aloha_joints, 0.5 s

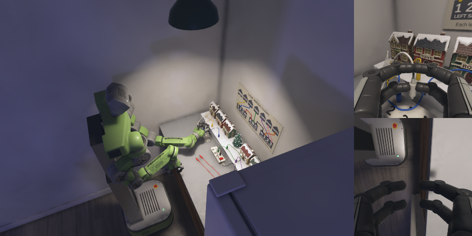R joints -11 -65 76 99 56 -143 67, 293 -158 48, 0 0 -100, 100 0 0, 20, tips 19 -18 131, 18 18 131, -18 19 131, -18 -19 131. L joints -28 8 20 66 79 70 -26, 685 112 120, 86 50 -8, 50 -86 0, 0, tips 19 5 129, 18 -4 129, -18 -11 128, -18 11 129. Torso joints 689. Base. Camera 77 -1041 1532, 21 67 -71, 93 -36 -7
[-0.497, 0.144, 0.342, 1.156, 1.375, 1.214, -0.461, 0.00, 0.019, 0.005, 0.129, 0.018, -0.004, 0.129, -0.018, -0.011, 0.128, -0.018, 0.011, 0.129, -0.193, -1.136, 1.334, 1.733, 0.977, -2.497, 1.177, 0.16, 0.019, -0.018, 0.131, 0.018, 0.018, 0.131, -0.018, 0.019, 0.131, -0.018, -0.019, 0.131, 0.689, 0.000, 0.000, 0.000]

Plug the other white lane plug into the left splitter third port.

[-0.486, 0.194, 0.263, 1.074, 1.260, 1.179, -0.294, 0.00, 0.019, -0.011, 0.116, 0.018, 0.021, 0.107, -0.018, 0.015, 0.110, -0.018, -0.016, 0.109, -0.193, -1.137, 1.334, 1.733, 0.978, -2.497, 1.176, 0.16, 0.019, -0.018, 0.131, 0.018, 0.018, 0.131, -0.018, 0.019, 0.131, -0.018, -0.019, 0.130, 0.689, 0.000, 0.000, 0.000]
